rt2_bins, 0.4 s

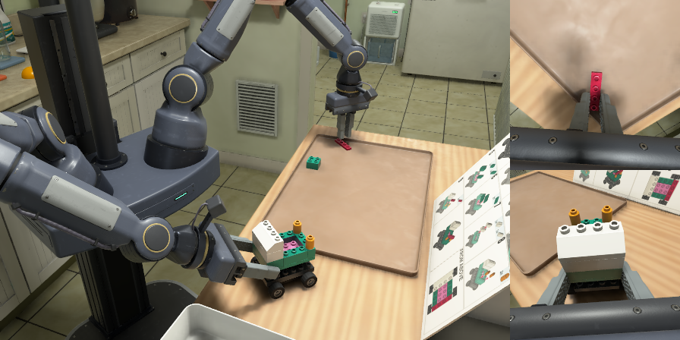R 513 -11 57, 34 80 -49, 92 -39 0, 63. L 312 542 43, 0 0 -100, -39 -92 0, 13. Base. Camera 936 -464 609, -60 62 -51, 72 69 -1

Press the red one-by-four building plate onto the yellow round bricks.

0 128 128 128 128 128 128 132 128 128 126 128 128 128 225 128 128 128
